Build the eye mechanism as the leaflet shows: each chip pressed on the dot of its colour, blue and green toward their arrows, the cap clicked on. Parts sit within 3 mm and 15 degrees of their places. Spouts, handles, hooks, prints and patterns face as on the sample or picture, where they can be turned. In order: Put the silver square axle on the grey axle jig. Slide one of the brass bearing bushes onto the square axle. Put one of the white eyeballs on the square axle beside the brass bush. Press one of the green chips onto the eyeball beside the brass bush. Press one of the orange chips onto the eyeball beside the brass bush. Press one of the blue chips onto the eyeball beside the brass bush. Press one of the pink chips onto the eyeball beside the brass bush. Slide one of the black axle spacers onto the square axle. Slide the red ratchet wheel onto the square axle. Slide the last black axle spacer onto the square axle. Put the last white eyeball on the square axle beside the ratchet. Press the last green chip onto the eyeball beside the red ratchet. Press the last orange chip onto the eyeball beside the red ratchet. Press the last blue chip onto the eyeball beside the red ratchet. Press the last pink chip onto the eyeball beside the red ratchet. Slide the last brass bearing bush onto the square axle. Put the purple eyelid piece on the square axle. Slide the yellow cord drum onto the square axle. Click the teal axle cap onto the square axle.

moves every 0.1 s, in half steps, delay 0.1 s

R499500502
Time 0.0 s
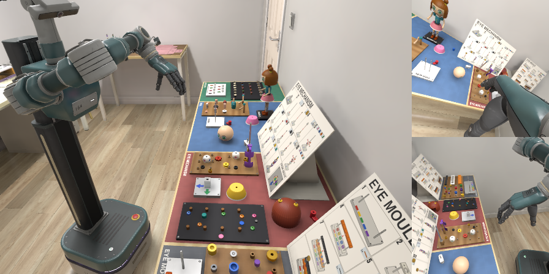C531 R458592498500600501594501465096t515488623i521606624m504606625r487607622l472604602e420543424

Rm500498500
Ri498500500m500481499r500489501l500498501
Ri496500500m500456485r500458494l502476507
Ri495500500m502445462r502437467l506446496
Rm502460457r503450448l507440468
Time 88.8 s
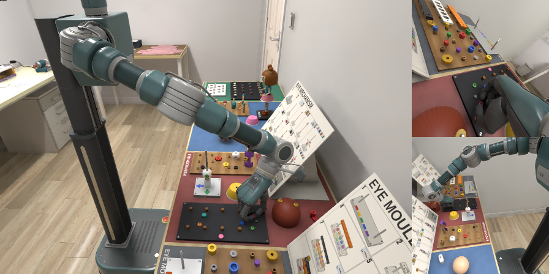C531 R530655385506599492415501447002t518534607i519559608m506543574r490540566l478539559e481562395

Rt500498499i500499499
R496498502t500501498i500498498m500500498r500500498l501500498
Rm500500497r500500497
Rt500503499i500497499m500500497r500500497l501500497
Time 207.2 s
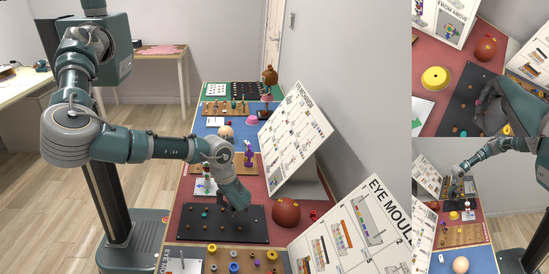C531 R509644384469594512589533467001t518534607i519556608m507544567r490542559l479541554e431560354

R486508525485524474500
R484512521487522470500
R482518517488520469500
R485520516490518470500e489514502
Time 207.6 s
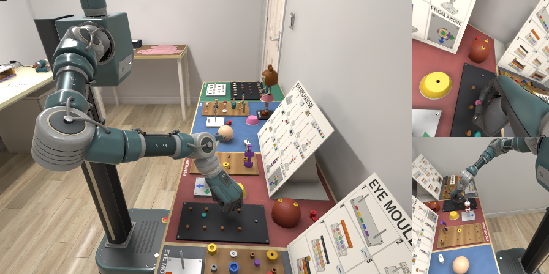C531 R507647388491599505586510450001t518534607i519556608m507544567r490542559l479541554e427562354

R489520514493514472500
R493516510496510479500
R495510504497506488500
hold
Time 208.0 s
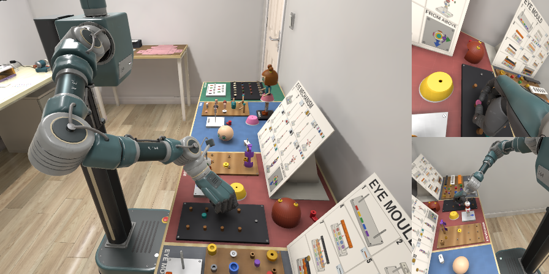C531 R506651390506600502582496444001t518534607i519556608m507544567r490542559l479541554e426565355

R499500502
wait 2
R497502500
R497506500
R499508502
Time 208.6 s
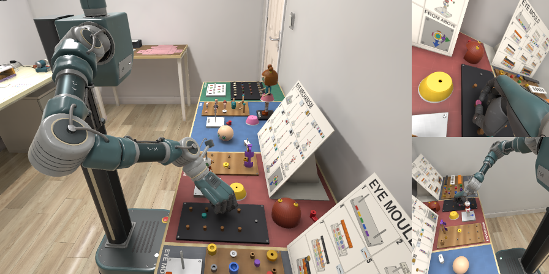C531 R506652389507600501582495444001t518534607i519556608m507544567r490542559l479541554e426565355

hold
R499502502
hold
hold
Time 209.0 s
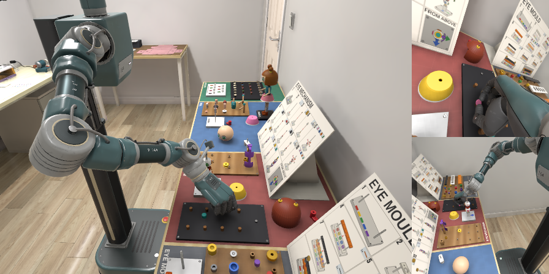C531 R506652390507600501582495444001t518534606i519556608m507544567r490542559l479541554e426566355

Rt500502499i500499500
Rt500500501i500499500
Rt500499500i500501500
Rt500498500i500502500
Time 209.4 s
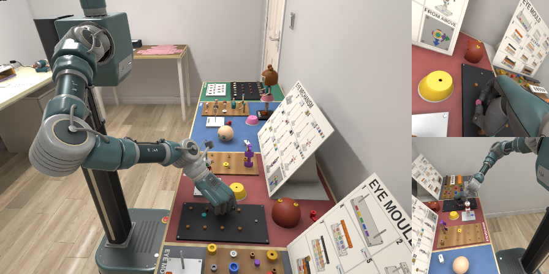C531 R506652389507600501582495444002t518533607i519557608m507544567r490542559l479541554e426566355

Rt500497500i500505500m500500501r500500501l500500501
Rt500497500i499506500m500500504r500500502l500499502
Ri499505500m500500505l500499504
Rm499500505r500500502l501498503
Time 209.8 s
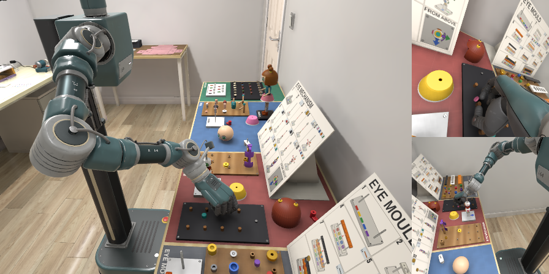C531 R506653390507600501582495444008t518530606i518563608m507544570r490541561l478540556e426566355

Rm499500504r500500502l501499503
Rr500500502
Rm500500501r500500502l500500502
Rr500500502
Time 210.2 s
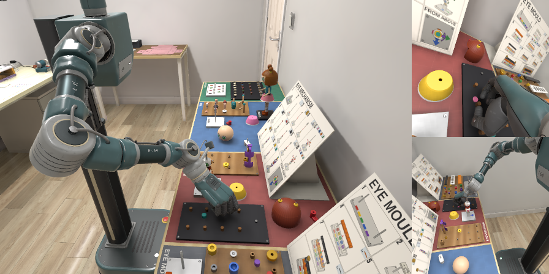C531 R506653389507600501582495444009t518530606i518564608m506544574r490541564l478539559e426566355

hold
R499496502500502500500i500501500r500499501
R499484502502506497500r500499501
R502474501508512493500
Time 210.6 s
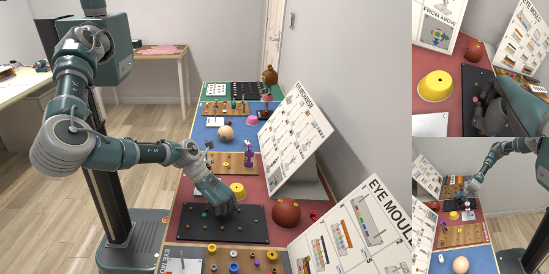C531 R506651390508600502581495442009t518530606i518565608m506544574r490541565l478539560e426566355

R506474502511520488500
R510482503512526487500
R509496504511528488500
R508506506512528491500
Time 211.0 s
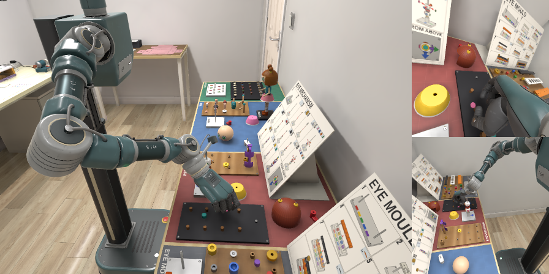C531 R508648390517598508570494429009t518530606i518565608m506544574r490540566l478539560e425566355

R502514507510524493500
R501514506506516495500
R498508503502508497500
hold
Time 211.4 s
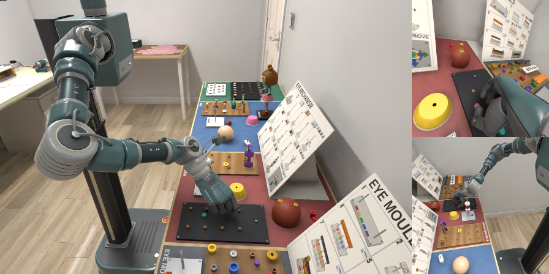C531 R509650391522597511560496420009t518530606i518565608m506544574r490540566l478539560e426570357

hold
R499506502t500501500i500499500
R499514502t500502499i500498499l501500499
R499520502t500503499i500497499m500500497r500500498l501500497
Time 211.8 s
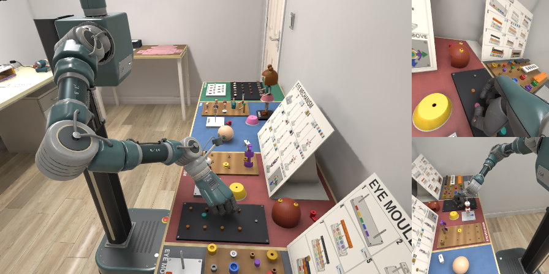C531 R509652391522597511560496420008t518531606i518564608m506544574r490540566l479539559e426570357

R498518503t499500500i500499500m500500501r500500501l501500500
R498514503r500500501l500500501
R499508502m500500502
hold
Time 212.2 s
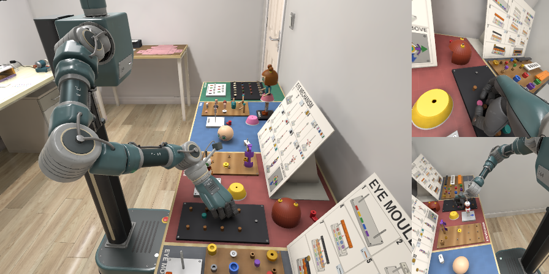C531 R509655391522597511560496420007t517531606i518563608m506543574r490540566l479539560e426572358

R499500502
hold
Rt501500501
Rt500502500i500497500
Rt500505500i500495500
Ri500495500
Ri501495500
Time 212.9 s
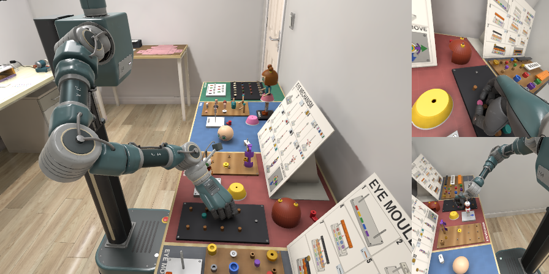C531 R509655391521597511560496420002t517534606i518560608m506543574r490540566l479539560e426572358

Rt500498500i500499499
Rt501500499i501497498m500500498r500500498l500500498
Rm500500497r500500497l501500497
Rt500502499m500500497r500500497
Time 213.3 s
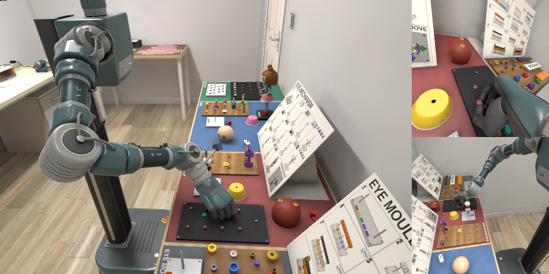C531 R509655391522597511560496420002t518534606i519558607m506543572r490540564l479539557e426572358

Rm500500497r500500497l501501498
Rm500500497r500501498l500501498
Ri500498500r500501498
R499496502
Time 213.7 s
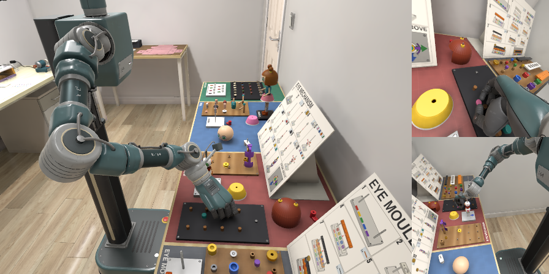C531 R509655391522597511560496420002t518534606i519558608m506543569r490541561l479540555e426572358

R503486502494496501500
R509476502489490502500
R522468501485480504500
R531470498484474505500
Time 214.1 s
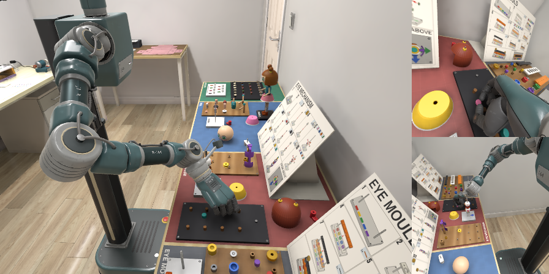C531 R511651390519598506566492425001t518534606i519558608m506543569r490541561l479540555e427571357

R536480495495470504500
R533494492508470499500
R523504492515476496500
R511510496515484496500
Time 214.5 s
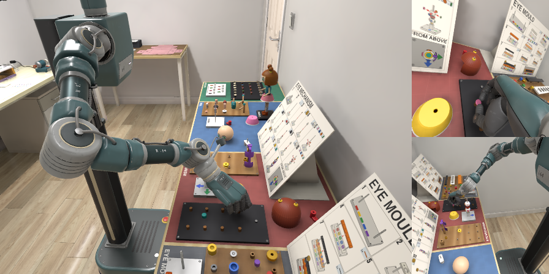C531 R519650389517598513580494441001t518534606i519558608m506543569r490541561l479540555e428568356

R504508498510492497500
hold
hold
hold
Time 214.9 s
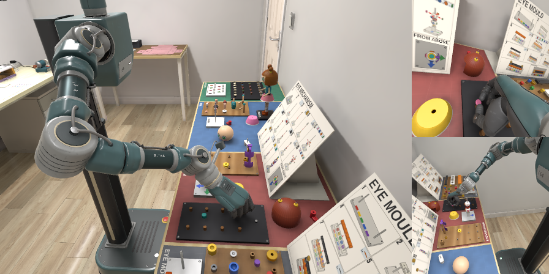C531 R519651389518597517582495442001t518534606i519558608m506543569r490541561l479540555e427567356

R496504499
R492508497
R494508498
hold
hold
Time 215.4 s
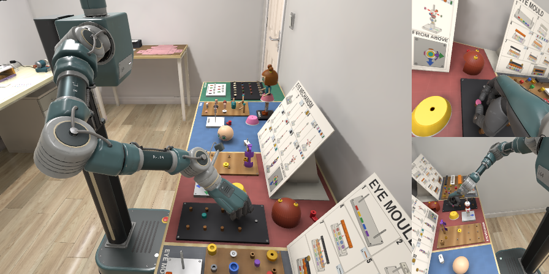C531 R518652388518597517582495442001t518534606i519557608m506543569r490541561l479540555e426567356

R499500502t500502500i500498499
hold
hold
Ri500498500
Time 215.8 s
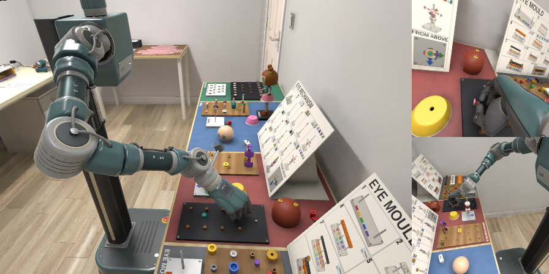C531 R518653388518597517582495442000t518536606i519556607m506543568r490541561l479540555e426567356

Rt500499500i500501500m500500501r500500501l500500501
Rt500496500i499505500m500500502r500500502l500500502
Rt500494501i499508500r500499505l500500503
Rm500500502l500500502
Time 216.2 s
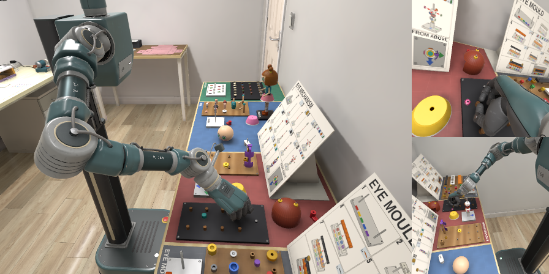C531 R518653388518597517582495442002t518534606i518559607m506543570r490541562l478540557e426567356

Rm500500502r500500502l500500502
Rm500500502r500500501
Rm500500502
Rm500500502l501499501
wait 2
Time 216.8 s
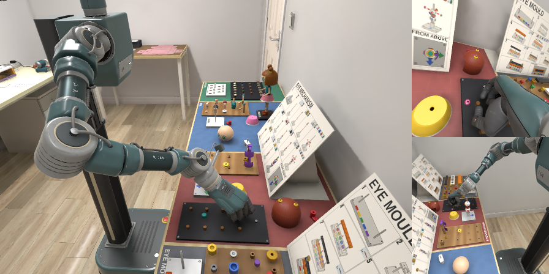C531 R518653388518597517582495442008t518530606i518564607m506543573r490540566l479539560e426567356

R498490503497492500500i500501500
R499482504494484501500
R500482507494476501500
R500486510493468502500
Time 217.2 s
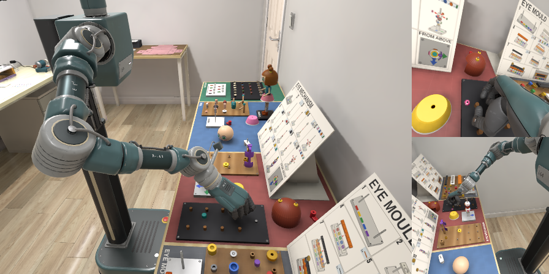C531 R518650389516598516587494451008t518530606i518565607m506543574r490540566l479539560e426565355

R502490511490464503500
R502494511489462504500
R503496512490462503500
R503496512490462503500
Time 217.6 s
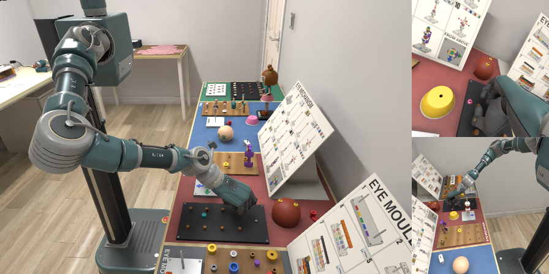C531 R519649391509599512598494480008t518530606i518565607m506543574r490540566l479539560e427562354

R503496512490464503500e514482498
R505496514490464503500e523480500
R506498515489462504500
R506500515489462504500
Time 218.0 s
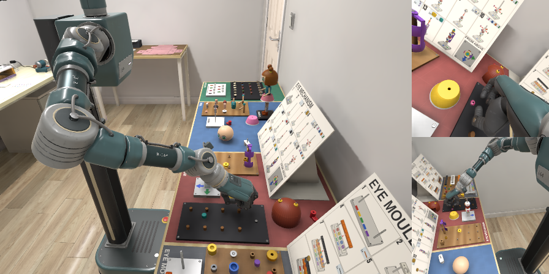C531 R520649393504600507600496504008t518530606i518565607m506543574r490540566l479539560e431559354

R506502515490462503500
R503504512492464504500
R503504510493470502500
R501504506493478502500
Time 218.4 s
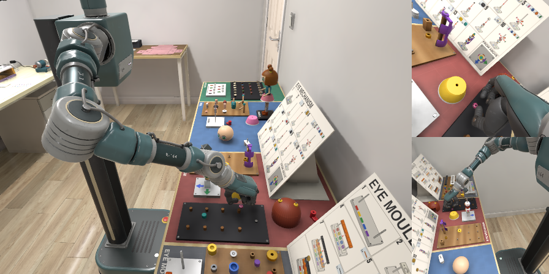C531 R521650395500600502596499529008t518530606i518565607m506543574r490540566l479539560e436556355

R498504503496488502500
hold
hold
hold
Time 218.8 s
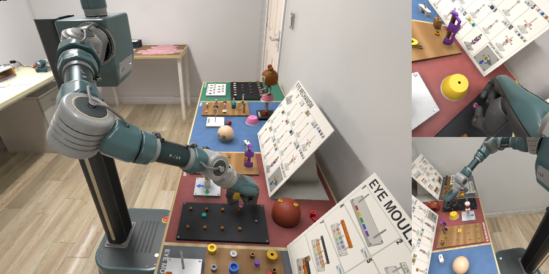C531 R521650395499600500594501534008t518530606i518565607m506543574r490540566l479539560e438555355

hold
hold
R498500506
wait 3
R496506502
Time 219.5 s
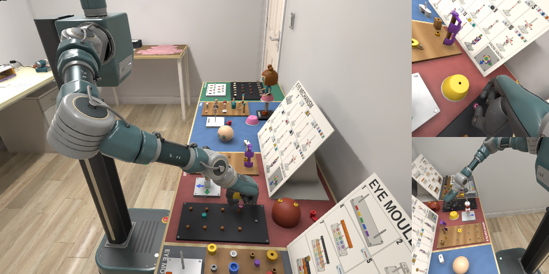C531 R521650395499600500594501534008t518530606i518565607m506543574r490540566l479539560e438555355

R496514502
R498518503
R500518503
R499514502
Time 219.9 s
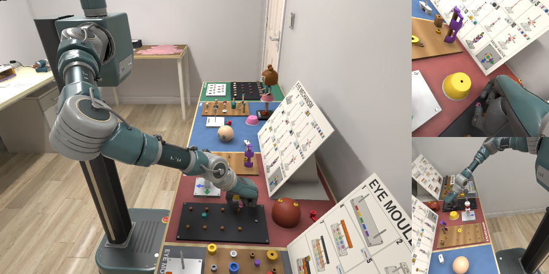C531 R521654395499600500594501534008t518530606i518565607m506543574r490540566l479539560e439557356

R498510503
hold
hold
hold
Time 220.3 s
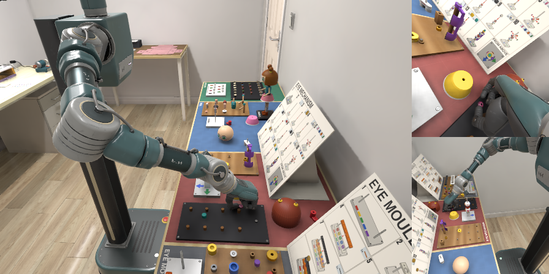C531 R521655395499600500594501534008t518530606i518565607m506543574r490540566l479539560e439558357

hold
hold
R497498500
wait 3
Rt500505500i500495500
hold
Ri501495500
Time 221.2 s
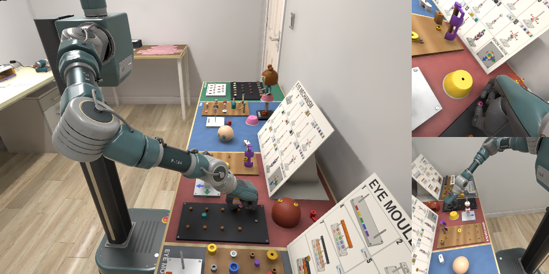C531 R521655395499600500594501534003t518534607i518561608m506543574r490540566l479539560e439558356

Ri501495500
Ri501495500
Rt500498499i500499499
Rt500500498i500499498m500500498r500500497l500500498
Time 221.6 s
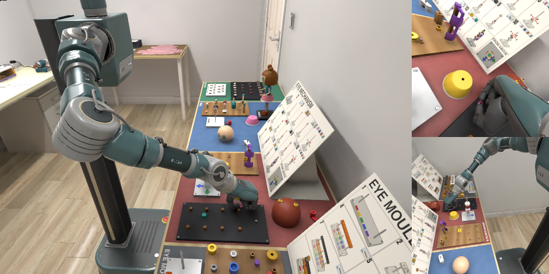C531 R521655395499600500594501534002t517534607i519558609m506543574r490540566l479539560e439558356

Rm500500497
Rt500503499i500497499m500500497r500500497l500500497
Rm500500497r500500497
Rm500500497l501500498
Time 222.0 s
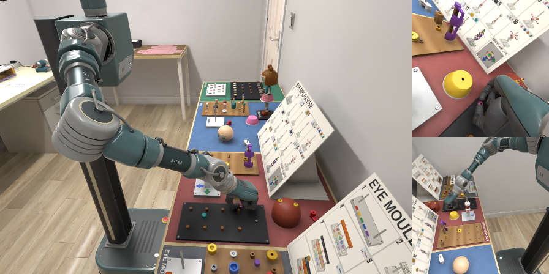C531 R521655395499600500594501534002t517533606i518558607m506543570r490540563l479539557e439558356

Rm500500497r500501498l500501498
Rm500501498r500501498
R499492504499496502500
R498480506495492506500
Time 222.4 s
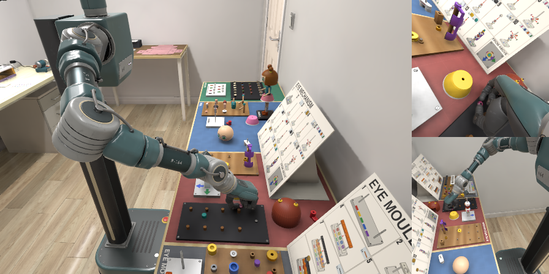C531 R521655395499600500594501535002t517533607i518558608m506544567r490541560l478540555e439557356

R500466510489488514500
R496460515484482521500
R496458522482478524500
R495462524481476526500
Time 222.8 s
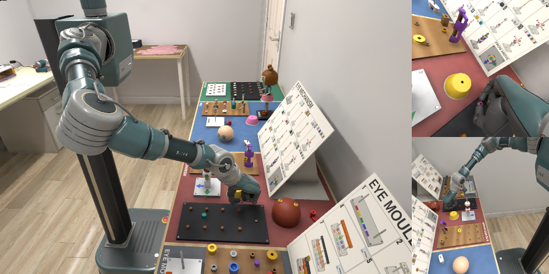C531 R521649396489599491589514543003t517533607i518558608m506544567r490541560l478540555e444552357

R494464528481476526500
R493468530481476526500
R490470533481476526500
R489474534480476527500
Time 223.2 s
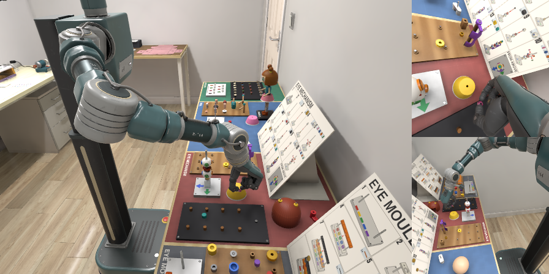C531 R519641402472592472574539555003t517533607i518558608m506544567r490541560l478540555e453549362

R488476536481476526500e554486535
R487480538481476526500e556484539
R484482538481478526500
R481484538481478526500
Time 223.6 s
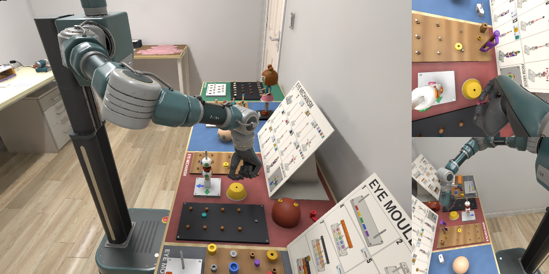C531 R516636408462581455555559560003t517533607i518558608m506544567r490541560l478540555e464546369

R480484537481476526500
R478486539481476526500
R476490539481476526500
R474492538481476526500
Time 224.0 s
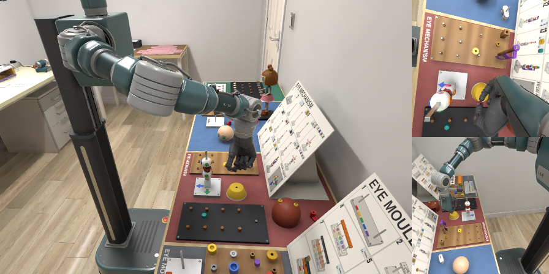C531 R512633414458568440535573559003t517533607i518558608m506544567r490541560l478540555e474545379

R474492535481476526500
R472492534481476526500
R470494530480476523500
R470494527480476523500
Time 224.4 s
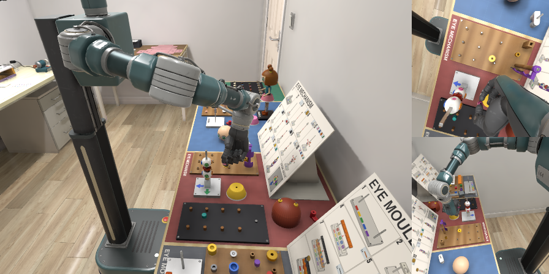C531 R506630421460549422508586550003t517533607i518558608m506544567r490541560l478540555e481547390

R469494524481476526500
R469494522481476526500e528504556
R471492518479476524500e523506552
R472492514479476524500
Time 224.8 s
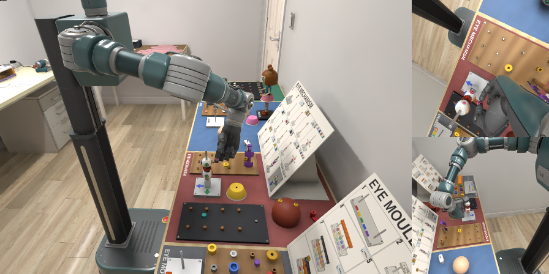C531 R501629425467533411487591539003t517533607i518558608m506544567r490541560l478540555e487548400

R472496511479476524500
R474494508480476523500
R478494503482476524500
R482496501482478524500
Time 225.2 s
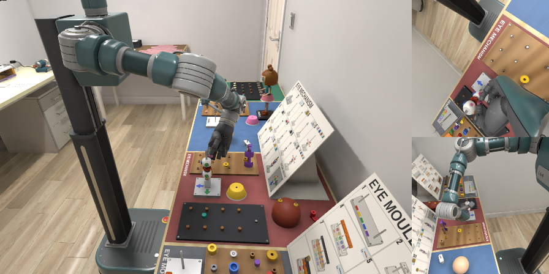C531 R496627426481513403463591519003t517533607i518558608m506544567r490541560l478540555e489551409

R487500498482480521500
R491500498485482516500
R494500498489488512500
hold
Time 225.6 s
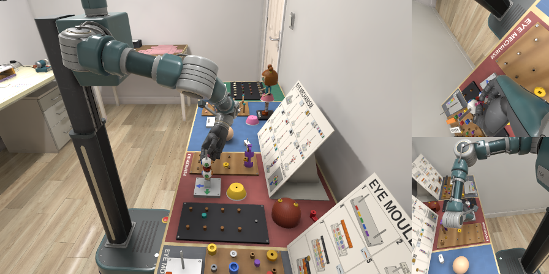C531 R495626425493500400450587504003t517533607i518558608m506544567r490541560l478540555e490554415

hold
hold
R496500495t500505498i501495498m500500499r499501499l500501499
R494500488t500506497i501494497m500500498r500501498l500501498
